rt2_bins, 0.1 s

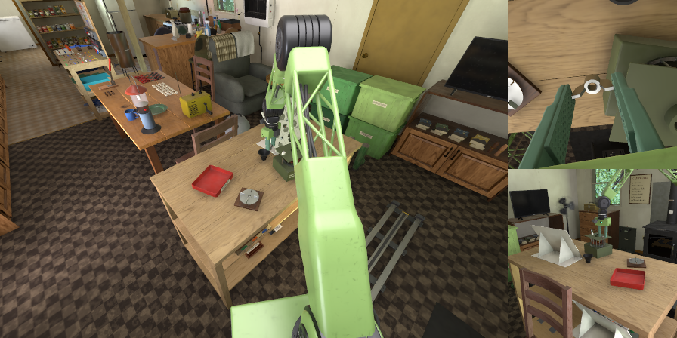R 931 -38 191, 0 0 -100, 67 -74 0, 40. Base. Head -8 43. Camera 21 183 892, 72 -10 -68, -14 -99 0

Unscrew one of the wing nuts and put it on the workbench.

0 132 138 112 129 128 113 181 128 128 128 128 128
